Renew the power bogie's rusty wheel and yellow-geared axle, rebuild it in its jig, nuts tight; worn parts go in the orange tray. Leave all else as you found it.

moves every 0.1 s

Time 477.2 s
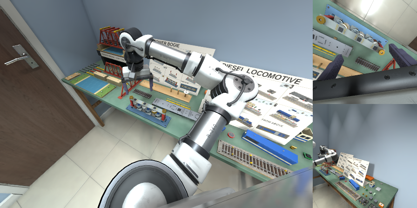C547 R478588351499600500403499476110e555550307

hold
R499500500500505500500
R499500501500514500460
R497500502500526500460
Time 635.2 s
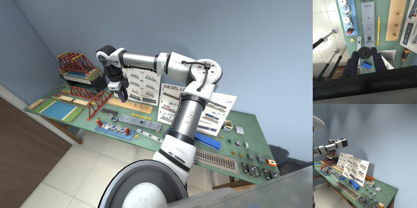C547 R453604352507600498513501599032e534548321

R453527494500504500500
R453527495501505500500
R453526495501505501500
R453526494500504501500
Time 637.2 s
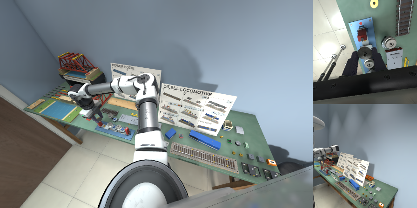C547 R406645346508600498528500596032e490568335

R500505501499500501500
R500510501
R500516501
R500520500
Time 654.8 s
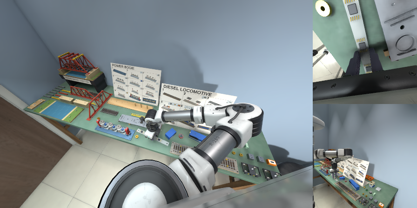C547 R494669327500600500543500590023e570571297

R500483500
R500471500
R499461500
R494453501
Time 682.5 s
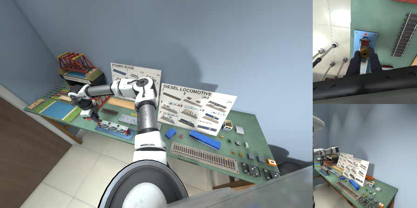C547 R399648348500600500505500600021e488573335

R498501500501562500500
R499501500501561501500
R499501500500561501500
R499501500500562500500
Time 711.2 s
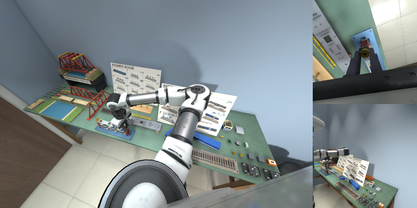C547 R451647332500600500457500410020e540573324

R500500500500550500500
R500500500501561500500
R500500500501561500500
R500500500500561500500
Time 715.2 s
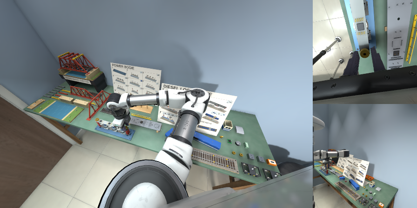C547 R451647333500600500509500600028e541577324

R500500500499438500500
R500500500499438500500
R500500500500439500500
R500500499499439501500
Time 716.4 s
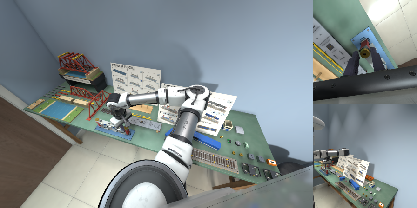C547 R451647333500600500446500416028e540574324

R500500500500486500500
hold
hold
hold
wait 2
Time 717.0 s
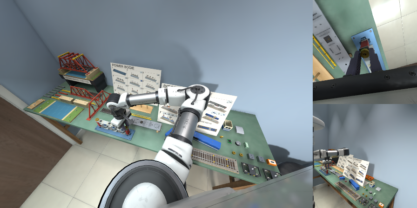C547 R451647332500600500457500410021e540574324

R500500500500525500500
R500500500500550500500
R500500500500561500500e500504500
R500500500501561500500
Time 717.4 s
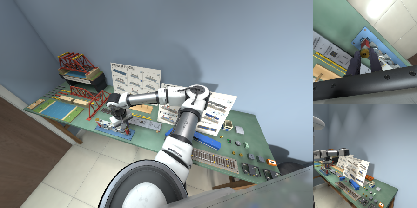C547 R451648332500600499415500447021e540575324

R500500500501561500500
R500500500501561500500e502505499
R500500500500562500500
R500500500500562500500
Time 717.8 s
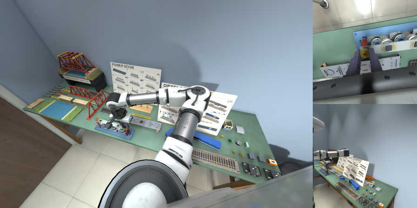C547 R451646333500600500402500522021e541575324

R500500500500562500500e500504500
R500500500501561499500
R500500500501561499500
R500500500501561500500
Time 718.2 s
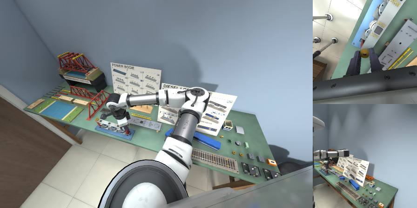C547 R451647332500600500456500590021e541577324

R500500500500562500500e501506500
R500500500501562500500
R500500500501562500500
R500500500501561500500e502508499
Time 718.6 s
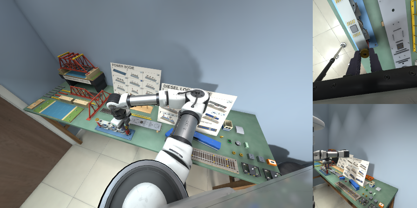C547 R451647332500600500553500585021e541579324

R500500500500561500500
R500500500500562500500
R500500500501562499500
R500500500501561499500
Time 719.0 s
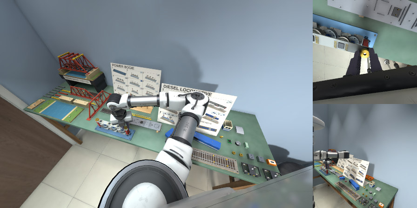C547 R451648332500600500599500511021e541582323

R500500500500561500500
R500500500500562500500e501509499
R500500500501562500500
R500500500501557500510
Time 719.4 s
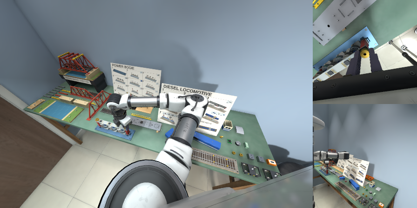C547 R451648332500600500571500429021e541585323

R500500500500537500508
hold
hold
R500500500500496500500
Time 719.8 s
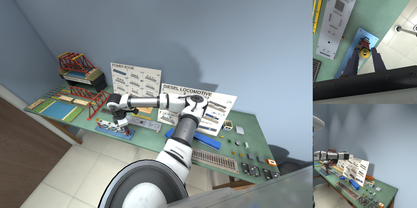C547 R451648332500600500544500410031e542585323

R500500500500475500500
R500500500500452500500
R500500500499441500500e499494501
R500500500499439500500
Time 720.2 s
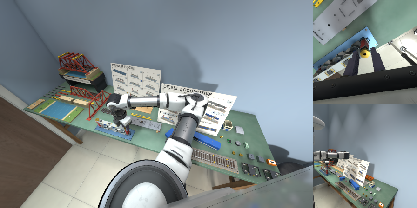C547 R451648332500600500580500439029e541583323

R500500500500438500500
R500500500500438500500
R500500500500439500500e501496500
R500500500499439500500
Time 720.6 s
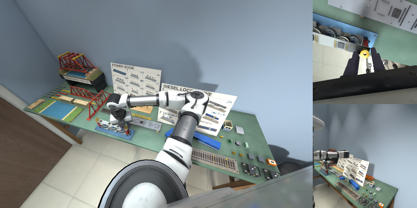C547 R451648333500600500594500535029e541581324

R500500500499438500500
R500500500499438501500
R500500500499439501500
R500500500500439500500e500498501
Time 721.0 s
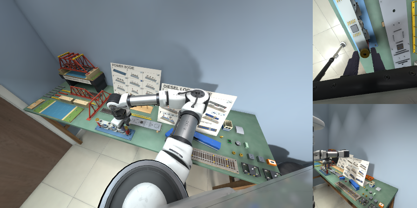C547 R451648332500600499531501595029e541578324

R500500500500438500500
R500500500499438500500
R500500500499439500500
R500500500499439500500
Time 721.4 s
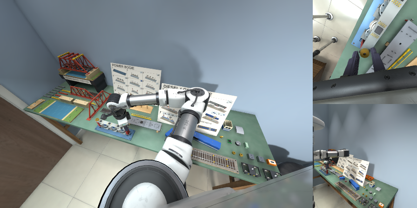C547 R451648333500600500445501584029e541577324

R500500500500439501500
R500500500500438501500e502500499
R500500500499438500500
R500500500499439500500
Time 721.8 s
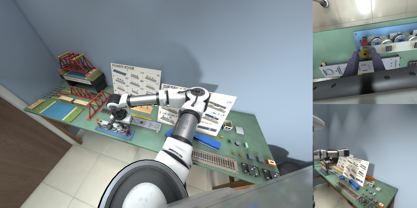C547 R451648332500600500400500509029e541576324

R500500500500439500500
R500500500500438500500e500498500
R500500500500438500500
R500500500499443500487
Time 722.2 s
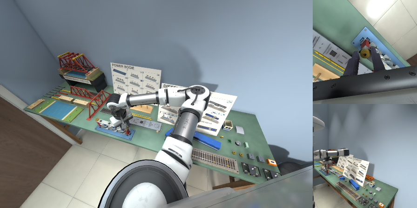C547 R451647332500600500431500428029e540574324

R500499500499464500500
R500500500500486500500
hold
hold
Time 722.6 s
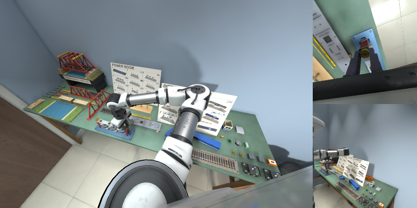C547 R451647332500600500457500410021e540573324

hold
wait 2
R500500500500525500500
R500500500500550500500e500503500
R500500500501561500500
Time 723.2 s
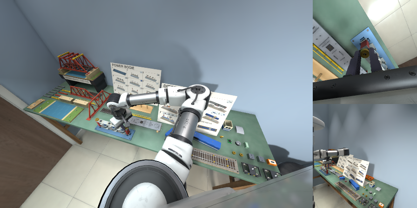C547 R451647332500600499429500430021e541574324

R500500500501561500500
R500500500500561499500e501505500
R500500500500561499500
R500500500501562500500
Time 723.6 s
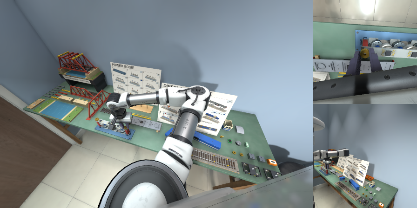C547 R451647332500600499400500500021e541575324

R500500500501562500500
R500500500500562500500e500506500
R500500500500561500500
R500500500500561500500
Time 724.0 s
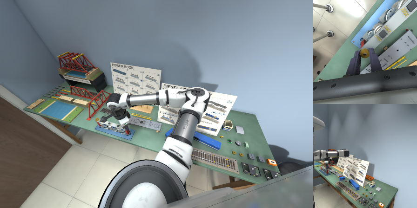C547 R451647332500600500438500578021e541577324

R500500500501562499500
R500500500501562499500e500505501
R500500500501561500500
R500500500501561500500
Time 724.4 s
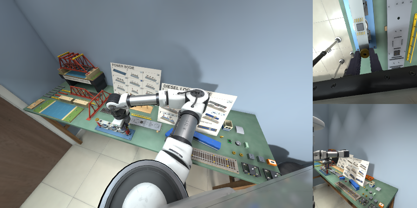C547 R451647332500600500533500594021e541579324

R500500500500562500500
R500500500500562500500e502507499
R500500500501561500500
R500500500501561499500
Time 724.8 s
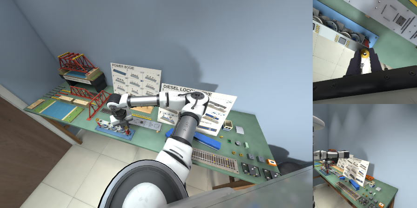C547 R451648332500600500594500533021e541581323

R500500500500562499500
R500501500500562500500e501508499
R500501500501561500500
R500500500501561499500
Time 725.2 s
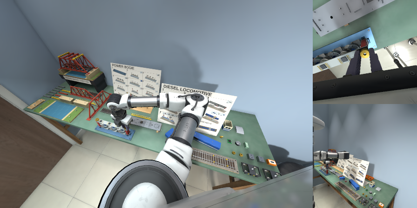C547 R451648332500600500585500447021e541584323

R500500500500558500510e500509499
R500500500500537500508
R500500500500514500500
hold
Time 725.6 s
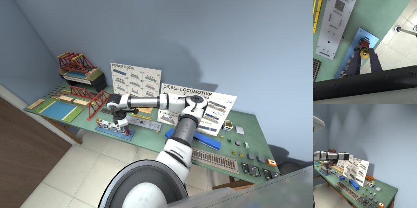C547 R451648332500600500544500410021e541586323

hold
hold
R500500500500496500500
R500500500500475500500
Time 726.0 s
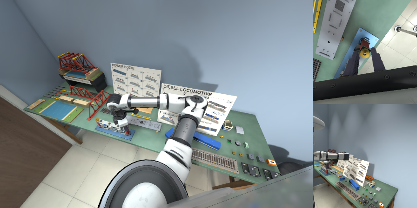C547 R451648332500600500546500411029e541586323

R500500500500453500500
R500500500499441500500
R500500500499439500500
R500500500499439500500
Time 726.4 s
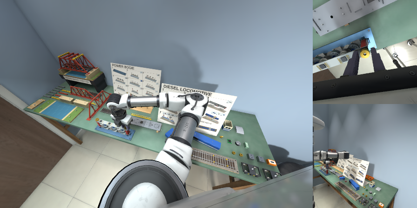C547 R451648333500600499595499469029e541582323

R500500500500439500500e501497500
R500500500500439501500
R500500500499439501500
R500500500499439500500
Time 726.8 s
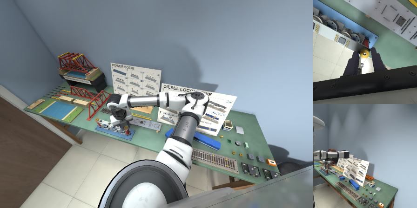C547 R451648332500600499584500554029e541581323

R500500500500439500500
R499500500500438500500
R500500500500438500500e500498501
R500500500499439500500
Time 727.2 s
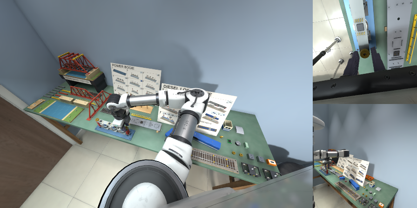C547 R451648333500600500510500599029e541578324

R500500500499439500500
R500500500499439500500
R500500500499439500500
R500500500499439501500
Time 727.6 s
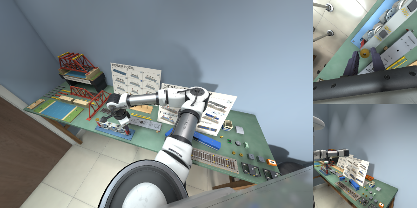C547 R451648332501600500429501571029e540576324

R500500500500439501500
R500500500500439500500e501498500
R500500500500439500500
R500500500499439500500
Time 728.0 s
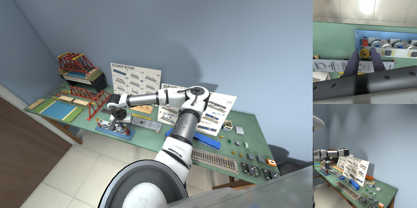C547 R451648332500600500401500489029e540575324

R500500500499443500471
R500500500500463500500
R500500500500486500500
hold
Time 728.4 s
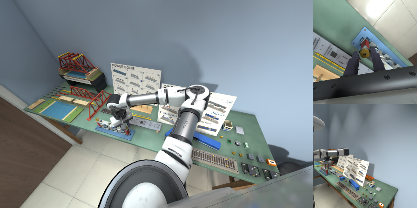C547 R451648332500600500421500439022e540574324

R500500500
R500500500500500500500
hold
hold
R500500500500523500500e500504500
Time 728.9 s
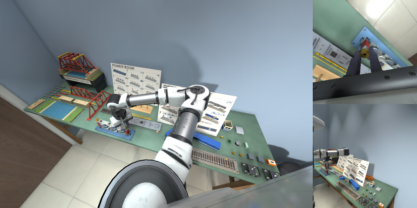C547 R451648332500600500421500439020e540574324

R500500500500546500500
R500500500500555500500
R500500500501555500500
R500500500501556500500e499504500
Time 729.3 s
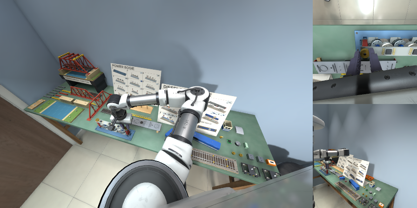C547 R451649332500600500401500517020e541576324

R500500500500556500500
R500500500500556500500
R500500500500556499500
R500500500501556499500e499506501
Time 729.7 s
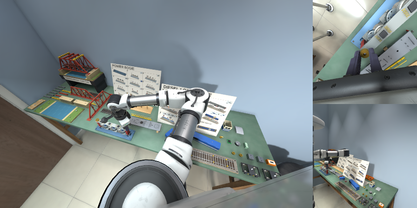C547 R451649332500600499445500583020e541577324

R500500500501556499500
R500500500500556500500
R500500500500556500500
R500500500501556500500
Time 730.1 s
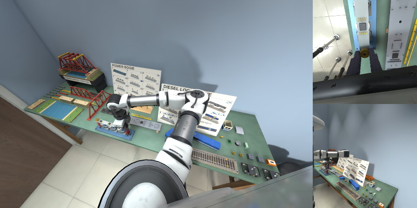C547 R451649332500600499523501597020e541579324

R500500500501556500500
R500500500501557500500
R500500500501557499500
R500500501500556499500e501507500
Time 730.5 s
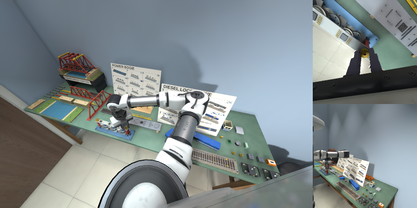C547 R451648332500600500587500549020e541580324

R500500501500556500500
R500500501501556500500
R500499500501556499500
R500499500501556499500e500506500
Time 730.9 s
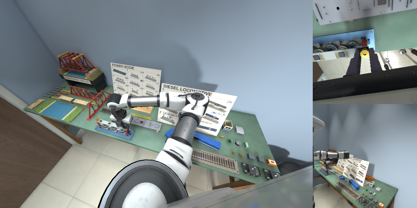C547 R451648332500600500596500471020e542582323

R500500500500554499500
R500500500500542500500
R500500500500494500500
hold
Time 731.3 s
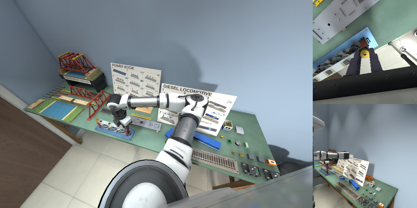C547 R451648333500600500585500447021e541584323

hold
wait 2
R500500499500499500510
hold
hold
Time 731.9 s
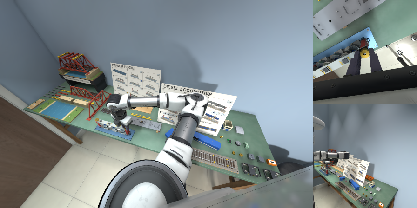C547 R451648332500600500586500449020e541583323

hold
R500500500
hold
hold
hold
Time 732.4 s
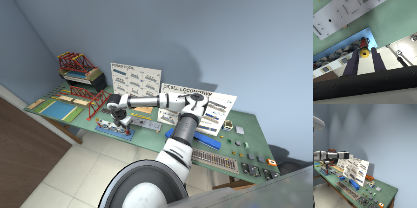C547 R451648332500600500586500449030e541583323

R500493500
R500485500
R500475500500499500500
R500468499500496500500
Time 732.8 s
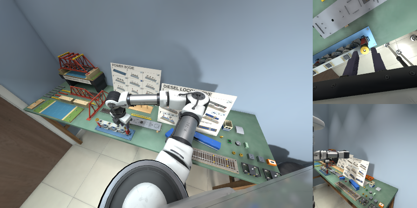C547 R451644332500600500586500449030e542580323

R501465498500488500500
R502466497500479500540e501488499
R503471496500471500540
R503478495500465500540
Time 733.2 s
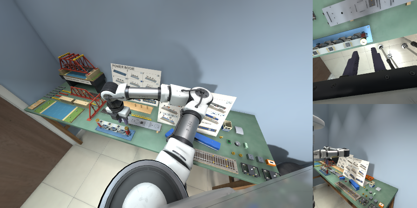C547 R452630331500600500595500469030e542576323

R503483494499461500540
R503484494499462500540
R502488495500469500529
R502492497500479500500e501502499
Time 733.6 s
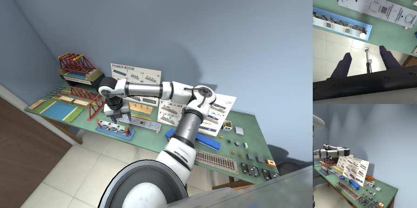C547 R453623329499600500596501527074e543573322

R501497498500489500500
hold
hold
hold
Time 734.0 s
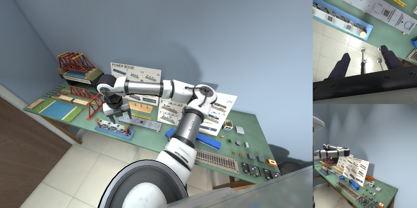C547 R453620328499600500593501537075e544572322

hold
hold
hold
hold
